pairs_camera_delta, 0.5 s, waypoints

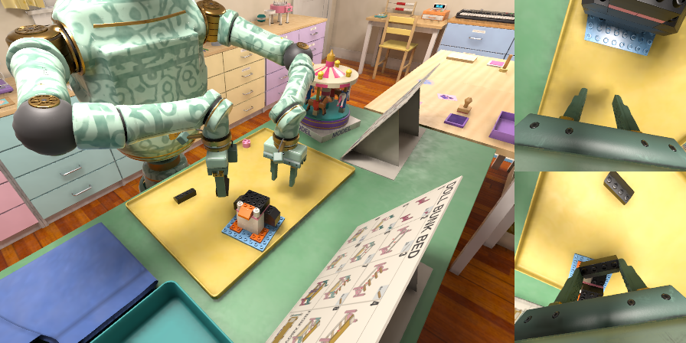R -92 31 735, 2 78 63, -4 -63 78, 63. L 77 21 820, 1 79 62, -86 -31 40, 47. Base. Camera 598, -1 -78 -62

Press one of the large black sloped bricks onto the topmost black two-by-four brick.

R: position x=+70 y=-2 z=-39 rotation rx=-0.7 ry=-35.1 rz=-28.4 grip=-10 | L: position x=+0 y=+0 z=-1 rotation rx=+0.2 ry=+0.3 rz=+0.4 | base forward=+0 left=+0 turn_left=+0.0
